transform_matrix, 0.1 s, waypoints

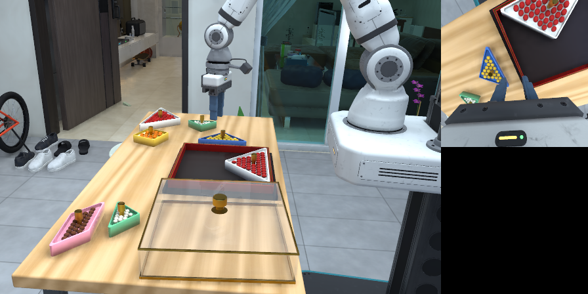R 500 -16 124, 0 1 -100, 22 98 1, 33. Camera 313 1089 460, 14 -92 -36, -99 -17 3
matrix: -0.977 0.215 0.002 0.500 0.215 0.976 0.008 -0.016 0.000 0.008 -1.000 0.124; gripper: 0.033

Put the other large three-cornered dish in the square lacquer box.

matrix: -0.966 0.259 0.006 0.523 0.259 0.966 0.003 -0.038 -0.005 0.005 -1.000 0.121
